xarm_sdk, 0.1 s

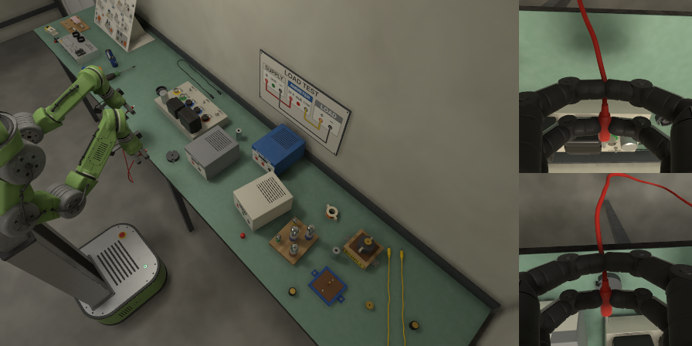R 397 -66 145, 10 7 -99, 0 100 7, 0, tips 18 -5 130, 18 5 130, -18 10 129, -18 -10 129. L 482 155 170, 28 3 -96, -1 100 3, 0, tips 19 4 129, 18 -6 129, -18 -10 128, -18 10 129. Base. Camera 205 -997 1245, 38 41 -83, 74 -68 0
right.set_servo_cartesian([396.6, -66.3, 145.0, 176.2, 5.9, 179.9])
right.set_gripper_position(0)
right.move_thumb(17.9, -5.4, 129.5)
right.move_index(18.4, 4.9, 129.9)
right.move_middle(-18.4, 10.0, 128.7)
right.move_ring(-18.4, -10.0, 128.7)
left.set_servo_cartesian([481.9, 155.3, 169.6, 178.1, 16.2, 180.0])
left.set_gripper_position(0)
left.move_thumb(18.8, 4.2, 128.9)
left.move_index(18.4, -5.8, 129.1)
left.move_middle(-18.4, -10.2, 128.5)
left.move_ring(-18.4, 9.7, 128.6)
base.move(0.0, 0.0, 0.0)

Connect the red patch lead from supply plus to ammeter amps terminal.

right.set_servo_cartesian([397.0, -66.3, 144.8, 176.1, 5.9, 179.9])
right.move_thumb(18.5, 17.1, 109.4)
right.move_index(18.4, -27.3, 98.2)
right.move_middle(-18.4, -21.8, 100.0)
right.move_ring(-18.4, 21.8, 100.7)
left.set_servo_cartesian([482.3, 155.3, 169.5, 178.1, 16.1, 180.0])
left.move_thumb(18.5, -17.2, 109.8)
left.move_index(18.4, 25.9, 97.9)
left.move_middle(-18.4, 21.3, 100.7)
left.move_ring(-18.4, -22.3, 100.5)
base.move(3.5, -8.0, 0.0)
